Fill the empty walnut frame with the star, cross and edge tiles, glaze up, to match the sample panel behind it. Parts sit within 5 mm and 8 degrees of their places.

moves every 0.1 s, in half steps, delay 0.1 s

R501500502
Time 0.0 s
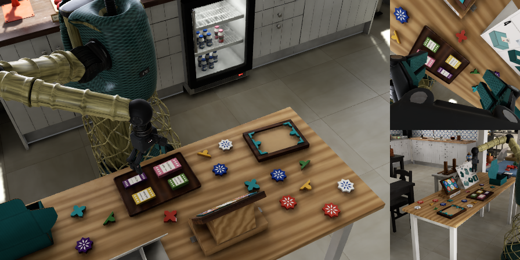C544 R441768490500600500434500425112e325681505

R501496502
R501486502e500488500
R500472500e500474500
R501462502e500462500
R501454502e499456503
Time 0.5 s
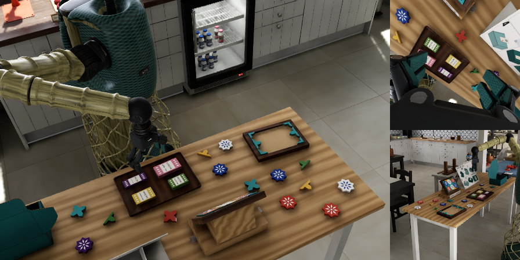C544 R441765490500600500434500425112e325678505

R501450502e499456503
R501454502e498458501
R499460503e500460500
R500460500e500460500
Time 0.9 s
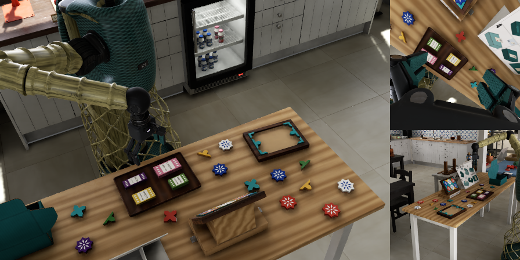C544 R441755490500600500434500425112e325669505

R500458500e500460500
R501460502e500460500
R501462502e500462500
R501462502e500462500
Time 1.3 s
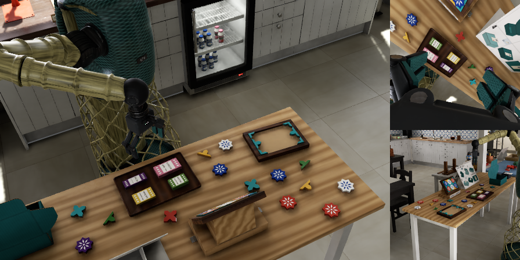C544 R441746490500600500434500425112e325661505

R501462502e500462500
R501462502e500462500
R499462503e500462500
R500460500e500460500
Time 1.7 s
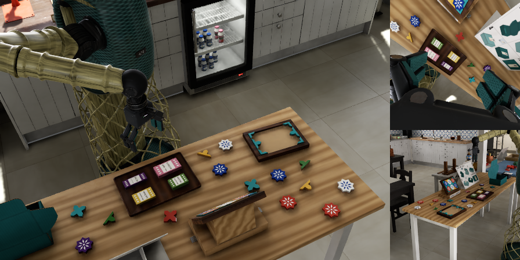C544 R441738490500600500434500425112e325653505

R500460500e500460500
R501462502e500462500
R501464502e501464497
R501472502e502466496
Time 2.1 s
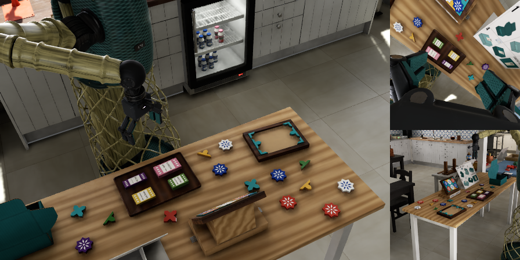C544 R441730490500600500434500425112e325644505

R501486502e501478497
hold
hold
hold
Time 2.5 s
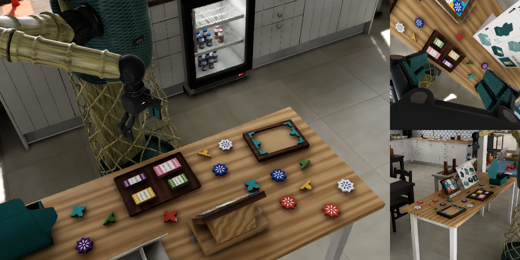C544 R441726490500600500434499425112e325639505

hold
R498500501
R493514500500496500500
R483532496500490500460
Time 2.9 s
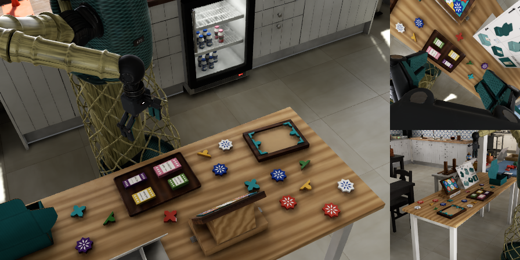C544 R441726490500600500434500425112e325640505

R477548493500480500460
R471558492500470500460e474544486
R469564492500464500460e471550485
R469564492500462500478e470552486
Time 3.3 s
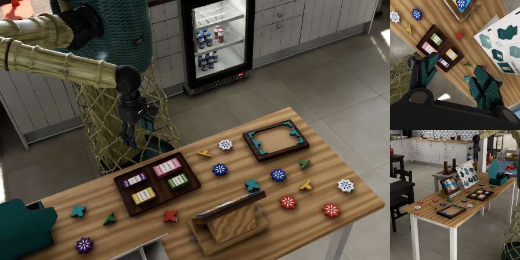C544 R437736489500600500445500416071e321646502

R469562492499462498500
R470562490499462498500
R470564493500462500500
R470564493498462501500
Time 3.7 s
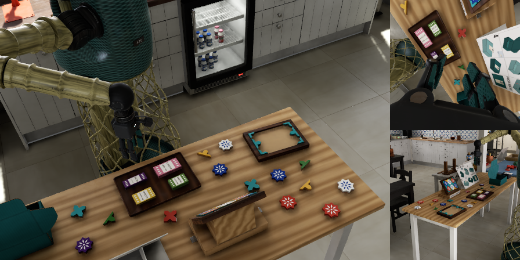C544 R430750486500600500471500404049e315656500

R470562493498462501500e477546493
R469564492500462500500
R469564492500462500500
R469564492499462498500
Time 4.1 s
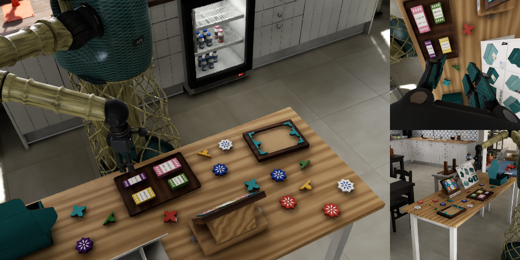C544 R423764484500600500500500400049e310666498

R469564492499462498500
R469562492500462500500e478540500
R469562492498464501500e483538499
R470564490498464501500e486532500
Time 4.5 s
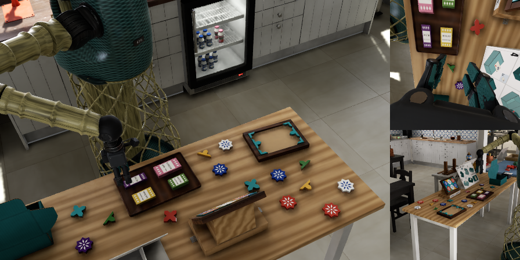C544 R416778482500600500529500404049e305674498

R471564492500462500500
R470562493500462500500
R469562492499462498500
R469562492499462498500
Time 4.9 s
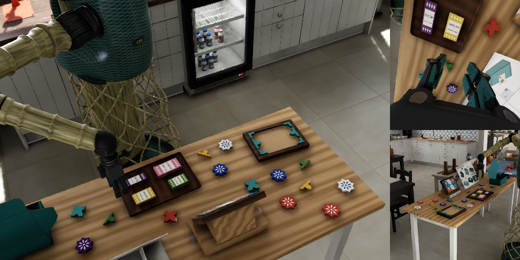C544 R409792480500600500554500416049e303681498

R469564492500462500500e488526500
R471562492498464501500
R472558494497466499500
R478550495499470498500
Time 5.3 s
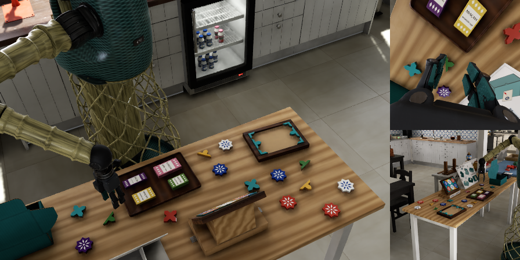C544 R402807478500600500576500435049e301686498

R481544496500476500500
R486536497500480500500
R492528498500484500500e507506496
R494522499500490500500e507506496
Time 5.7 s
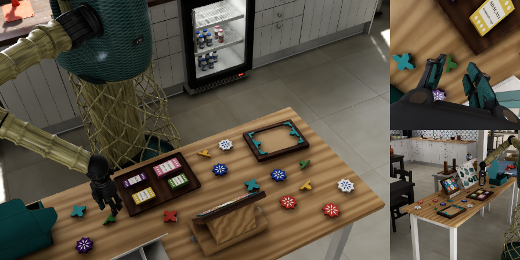C544 R398817476500600501587500451049e303687497

R497516499
R501510502
hold
hold
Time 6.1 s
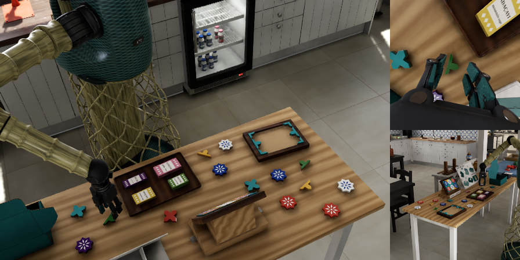C544 R397821476500600501589500455049e305688496

hold
hold
hold
R501498502
hold
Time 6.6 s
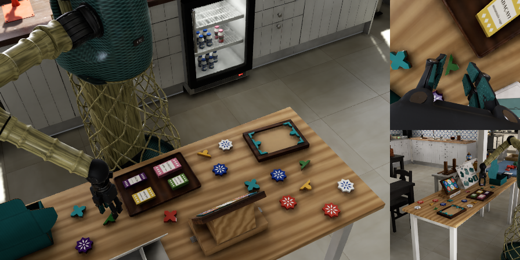C544 R397821476500600501589500455049e305688496

hold
hold
R500514500
R497528499
R497532499
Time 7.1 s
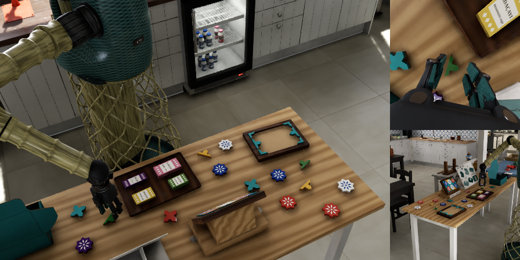C544 R397823476500600501589500455049e306687495

R499528498
R500522500
R500516500
R500510500e503508498
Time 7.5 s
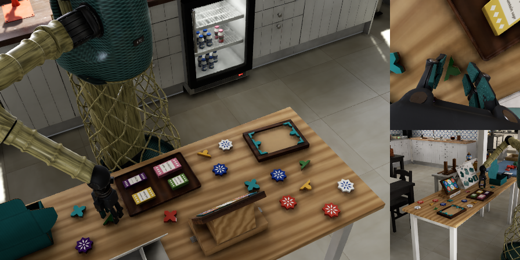C544 R396829476500600501589501455049e311687493

R500504500
hold
R501500502
R501500502498500501472
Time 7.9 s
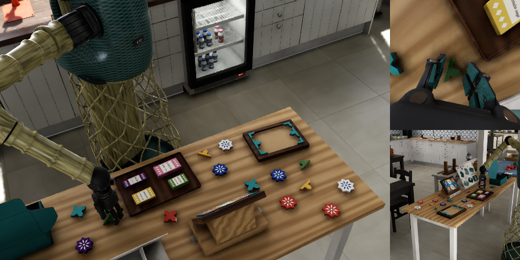C544 R396830476500600501589500455049e311688493

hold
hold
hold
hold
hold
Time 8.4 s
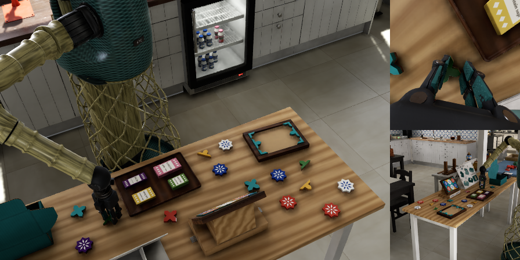C544 R396830476500600500589500455033e312688493

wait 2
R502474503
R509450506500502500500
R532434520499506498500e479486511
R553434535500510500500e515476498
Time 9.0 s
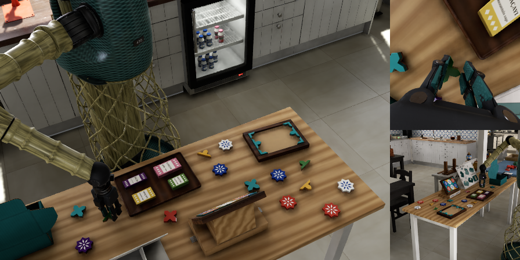C544 R398823477500600500589500454033e308687494

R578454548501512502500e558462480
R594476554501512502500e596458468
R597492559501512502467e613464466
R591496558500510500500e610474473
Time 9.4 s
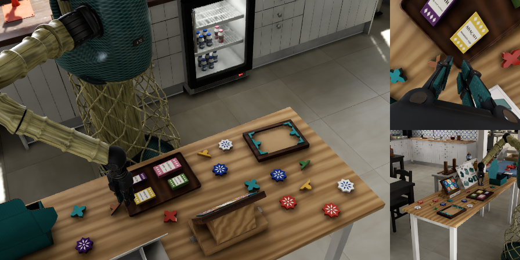C544 R415815487499600500584500446020e319680491

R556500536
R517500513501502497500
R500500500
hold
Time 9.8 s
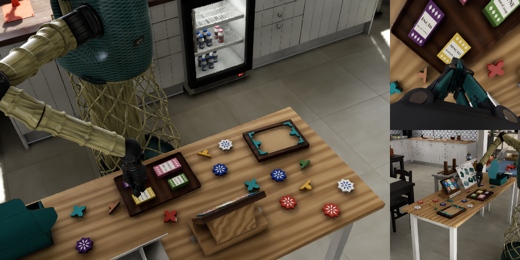C544 R424815493500600500582500443000e334677488

hold
R497500502503506498535
R489502502507514496500
R482504502511522491500
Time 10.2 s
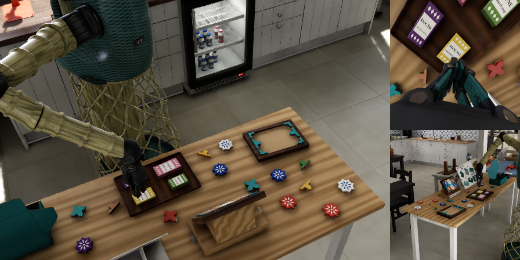C544 R424815493501600501580500440012e333677488

R478506502513528487500
R478506502513530487500
R478504502512530485500e420542523
R475506502514530484500e411548528
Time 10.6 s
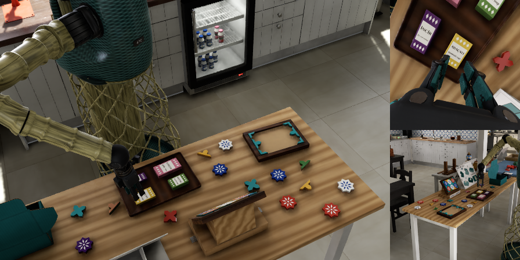C544 R419816493511599509566500425035e321683490

R475506502513532483500e412548532
R477506501511532484500e412552537
R478506502508532483500e415558542
R476506503508532483500
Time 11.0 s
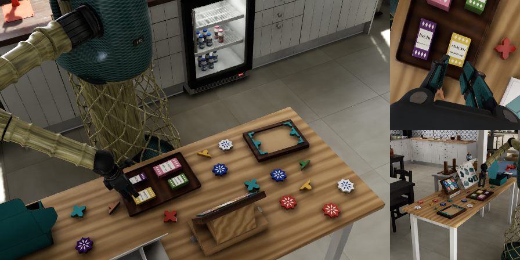C544 R414818493526596514547500412035e302693497

R476504503507530481500
R477506501506530480500
R477506501506532480500
R477506501504532481500
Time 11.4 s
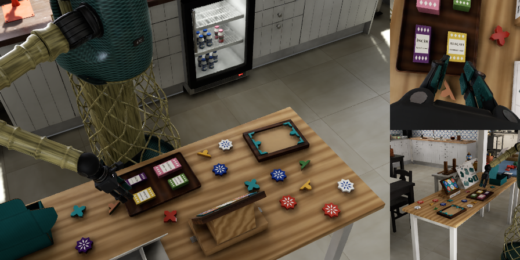C544 R408819493542590511525500403035e283708509

R477506501502532480500
R477506501502532480500
R477506501502532480500
R476506499499532479500
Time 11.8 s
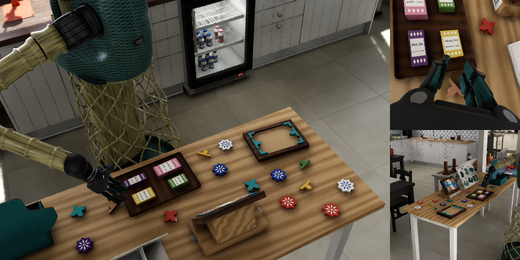C544 R403821493556583501501500400035e266726526

R476504499497530481500
R475506502496532479500e457574601
R477504501494532480500e465586610
R476504499494530480500
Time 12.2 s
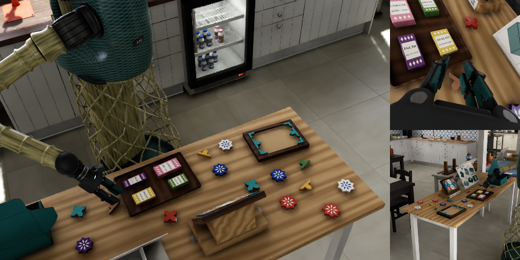C544 R397822493566573485478500403035e256740545

R478504500494528483500
R480506498493526485500
R483504499494524487500
R486502500495520489500
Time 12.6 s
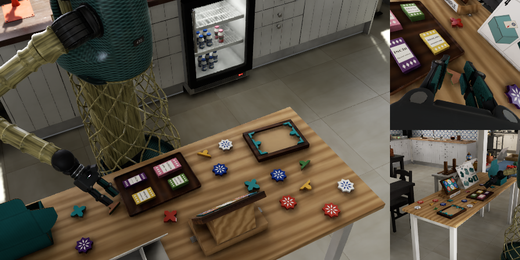C544 R392823492570564468459500409035e252758568

R490502499495516492500
R493502500496512493500
R494502502497508495500e503516527
R496500500498506497500e496498509
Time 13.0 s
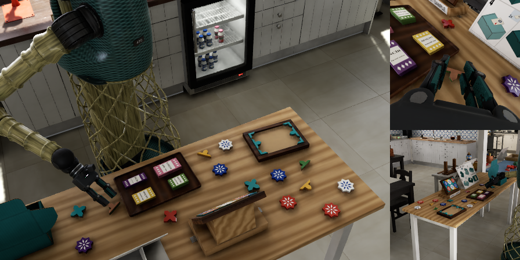C544 R390823492570559459449500414035e253769583

R497500499e496494500
Re497496499
hold
hold
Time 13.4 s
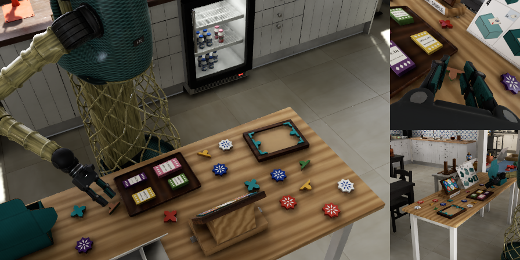C544 R389823492569558457447500415035e252769584

R505512497500502500500
R509524492
R511524491
R506518491
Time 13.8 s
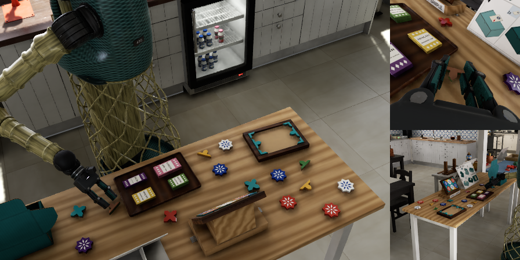C544 R391827491569558457447500415035e254771584

R504512495
hold
hold
R500500500500500500477
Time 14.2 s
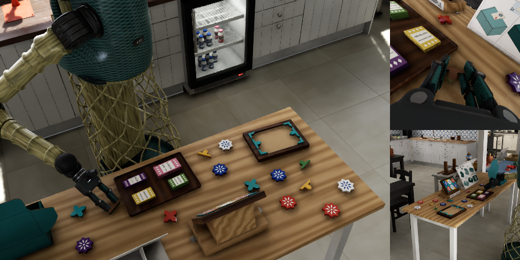C544 R391829490569558457447500415035e255773583

hold
hold
R501500502
hold
hold
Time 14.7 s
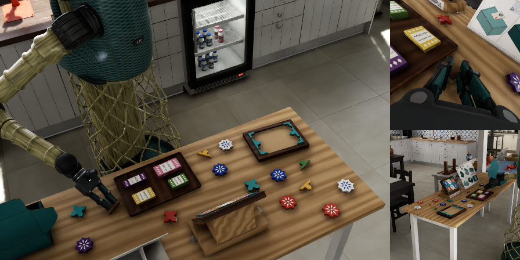C544 R391829490569558457447500415019e255773583

R500500500500500500490
hold
hold
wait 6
R499492498502498503500
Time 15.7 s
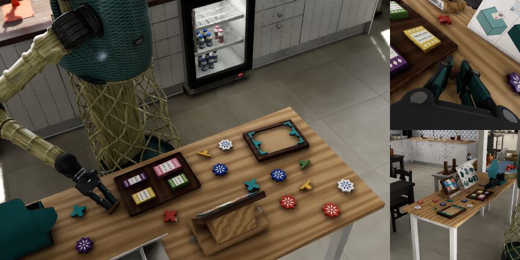C544 R391829490569557457447500415018e255773583

R499484498505494508500
R501480497507490515500
R502482496510488520500
R502486496512486523500
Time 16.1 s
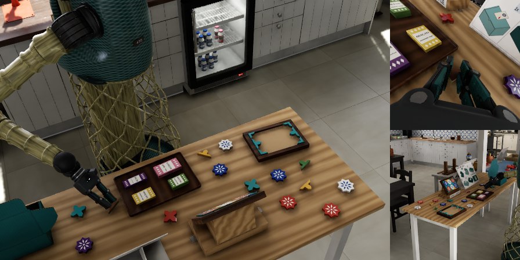C544 R391826489567564462451500413018e253766576

R501490494514482526500
R501494494514480529500
R502496496514482529500
R501496497512482530500
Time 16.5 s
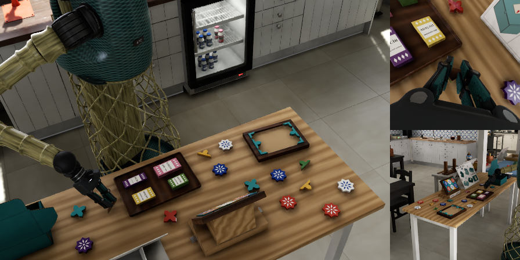C544 R391824488556579477462500407018e254749554

R501496497510482531500
R502498496509482530500
R502500496509482530500
R501500497508480531500
